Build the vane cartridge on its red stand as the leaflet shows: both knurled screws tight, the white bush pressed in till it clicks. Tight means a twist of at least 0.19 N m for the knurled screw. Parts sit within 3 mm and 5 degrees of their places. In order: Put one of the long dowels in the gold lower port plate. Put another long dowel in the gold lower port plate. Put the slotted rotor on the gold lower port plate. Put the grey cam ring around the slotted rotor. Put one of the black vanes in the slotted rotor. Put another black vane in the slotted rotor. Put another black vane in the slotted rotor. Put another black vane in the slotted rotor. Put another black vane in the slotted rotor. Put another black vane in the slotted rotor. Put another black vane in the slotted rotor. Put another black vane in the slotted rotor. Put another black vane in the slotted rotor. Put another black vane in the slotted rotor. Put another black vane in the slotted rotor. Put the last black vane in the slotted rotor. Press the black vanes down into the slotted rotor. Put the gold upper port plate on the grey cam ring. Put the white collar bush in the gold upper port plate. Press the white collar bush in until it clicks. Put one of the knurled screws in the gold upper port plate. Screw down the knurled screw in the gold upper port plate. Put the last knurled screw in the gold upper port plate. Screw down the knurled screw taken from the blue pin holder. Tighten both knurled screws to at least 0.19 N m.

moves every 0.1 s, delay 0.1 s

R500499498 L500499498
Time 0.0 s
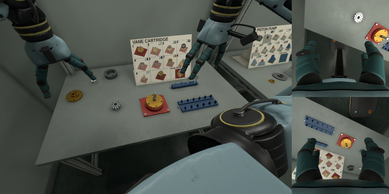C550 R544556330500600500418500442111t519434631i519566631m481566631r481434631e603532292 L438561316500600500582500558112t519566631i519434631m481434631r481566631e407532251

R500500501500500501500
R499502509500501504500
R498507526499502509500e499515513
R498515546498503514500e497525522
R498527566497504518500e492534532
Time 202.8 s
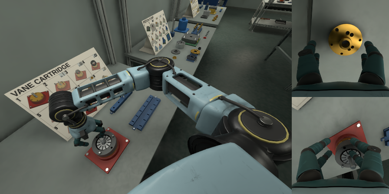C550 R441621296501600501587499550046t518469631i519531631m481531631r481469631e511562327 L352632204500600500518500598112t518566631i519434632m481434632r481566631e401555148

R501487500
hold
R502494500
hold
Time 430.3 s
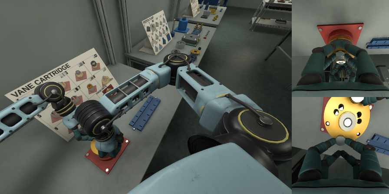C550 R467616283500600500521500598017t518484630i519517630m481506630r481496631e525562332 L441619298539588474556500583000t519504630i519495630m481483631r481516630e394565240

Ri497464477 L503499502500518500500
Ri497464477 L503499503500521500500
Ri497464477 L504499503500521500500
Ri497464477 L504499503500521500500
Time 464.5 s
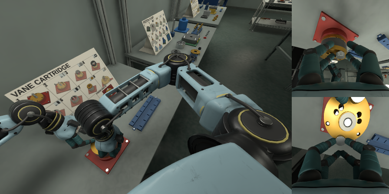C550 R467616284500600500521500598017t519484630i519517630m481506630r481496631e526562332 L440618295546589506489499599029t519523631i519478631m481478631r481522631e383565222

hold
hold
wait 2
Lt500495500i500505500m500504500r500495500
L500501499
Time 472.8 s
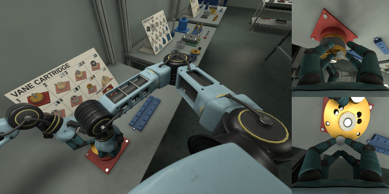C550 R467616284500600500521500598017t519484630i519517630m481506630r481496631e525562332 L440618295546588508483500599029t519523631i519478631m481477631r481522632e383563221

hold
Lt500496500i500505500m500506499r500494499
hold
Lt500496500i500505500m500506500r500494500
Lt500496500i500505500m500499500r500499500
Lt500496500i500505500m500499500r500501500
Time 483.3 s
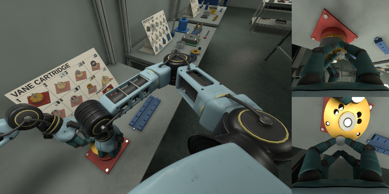C550 R467616283500600500521500598017t519484630i519517630m481506630r481496631e525562332 L440619294546588508484500599000t519503630i519494631m481484631r481518631e383563220

L500499503500519500500
L501499503500520500500
L501499503501521500500
L501499503501521500500
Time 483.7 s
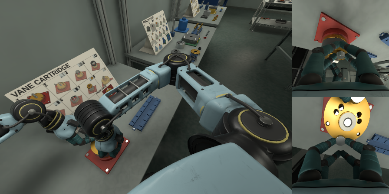C550 R467616283500600500521500598017t519484630i519517630m481506630r481496631e525562332 L439619295547588501499500600000t519503630i519494631m481484631r481518631e384563225

L501499503501521500500
L502499503500521500500
L502499503500521500500
L502499503500521500500
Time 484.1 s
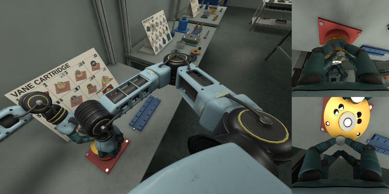C550 R467616283500600500521500598017t519484630i519517630m481506630r481496631e525562332 L440619296546588488526499597000t519503630i519494631m481484631r481518631e388564231

L502499503500520500500
L503499503500520500500
L503499503500520501500
L503499502501521501500
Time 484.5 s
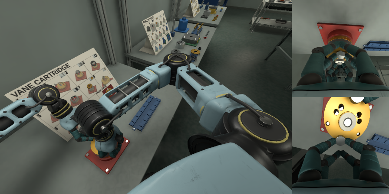C550 R467616283500600500521500598017t519484630i519517630m481506630r481496631e525562332 L440619297542588477548500588000t519503630i519494631m481484631r481518631e392564238

L503499502501521500500
L504499502501521500500
L504499502500521500500
L504499502500521500500
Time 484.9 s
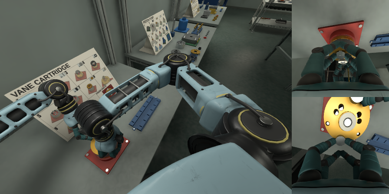C550 R467616283500600500521500598017t519484630i519517630m481506630r481496631e525562332 L441619298536588469566500575000t519503630i519494631m481484631r481518631e396563243

L504499502500521500500
L505499501500521500500
L505499501500521500500
L505499501501520500500
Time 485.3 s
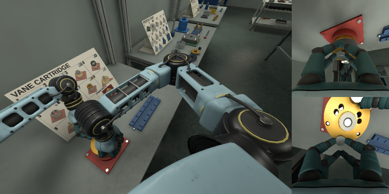C550 R467616283500600500521500598017t519484630i519517630m481506630r481496631e525562332 L442619299526588460584500554000t519503630i519494631m481484631r481518631e402563249

L505499500501520500500
L505499500501519500500
L504499500500514500500
hold
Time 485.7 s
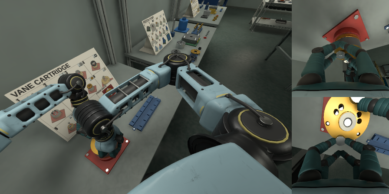C550 R467616283500600500521500598017t519484630i519517630m481506630r481496631e525562332 L443619299516588456594499533000t519503630i519494631m481484631r481518631e406562252

L501499499500503500500
hold
hold
hold
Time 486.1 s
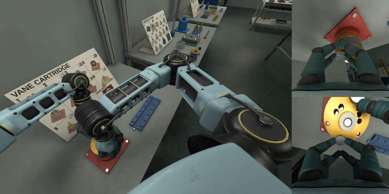C550 R467616283500600500521500598017t519484630i519517630m481506630r481496631e525562332 L443619300513588455596499526000t519503630i519494631m481484631r481517631e407562254

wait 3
Lt500479486i500532475m500536478r500464478
Lt500489492i500522485m500526486r500473486
Lt500507500i500500497m500508497r500491497
Lt500518501i500485500m500495500r500504500
Lt500517502i500483501m500494500r500505500
Li500485502m500494500r500505500
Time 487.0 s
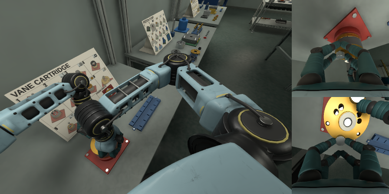C550 R467616283500600500521500598017t519484630i519517630m481506630r481496631e525562332 L443618300513588455596499526002t519510629i519492629m481482631r481519631e407562254

hold
Lt500502500m500499500r500501500
hold
hold
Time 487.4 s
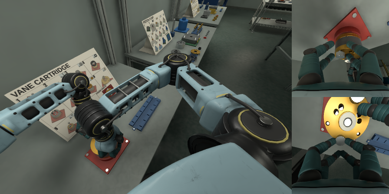C550 R467616283500600500521500598017t519484630i519517630m481506630r481496631e525562332 L443618300513588455596499526028t519522631i519478631m481477631r481523631e407562254

L500499498500497500500
L498499497500484500500
L495500496500468500500
L492500494500456500500
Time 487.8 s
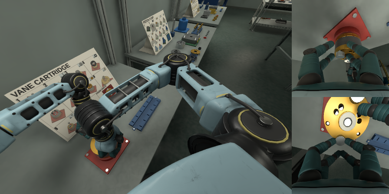C550 R467616283500600500521500598017t519484630i519517630m481506630r481496631e525562332 L443618300515588455595499531029t519522631i519477631m481477631r481523631e406562253

L491500493500451500500e466502467
L493499492500450500500
L494499491500450500500
L495499490500450500500
